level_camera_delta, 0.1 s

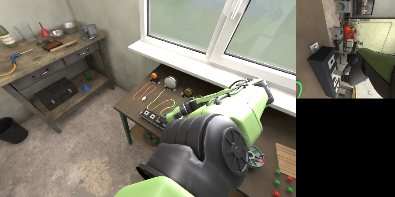R 74 667 414, -68 56 46, -57 -2 -82, 0, tips 14 40 124, 17 56 127, 6 44 64, -10 42 56. Base. Head -54 50. Camera 744, 0 76 65, 100 0 0

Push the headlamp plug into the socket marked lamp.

R504504502500501499500t502512496i502482493m500501500r500500500 B500500500
